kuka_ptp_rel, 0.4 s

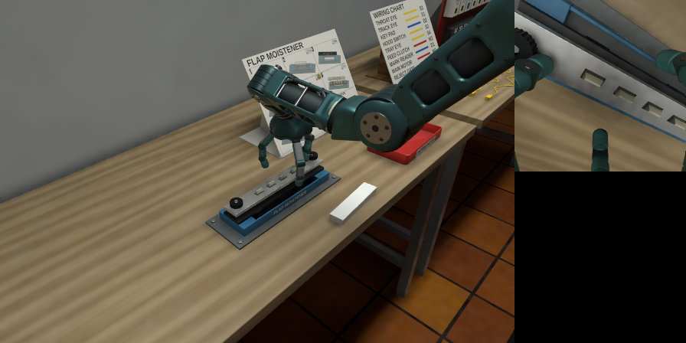R joints 30 31 65 -40 -96 -92, 452 -293 78, 0 0 -100, 53 85 0, 105, tips 0 -56 152, 55 32 153, -55 32 153. Torso joints 815. Base. Camera 324 466 590, 22 -79 -56, -97 -24 -5

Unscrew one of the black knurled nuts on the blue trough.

PTP_REL {A1 1.59, A2 -3.43, A3 6.03, A4 -0.15, A5 -0.98, A6 -2.92}
GRIP(110.0)
SET_thumb({thumb_x 0.0, thumb_y -6.6, thumb_z -0.3})
SET_base({forward -0.1, left 0.0, turn_left 0.05})
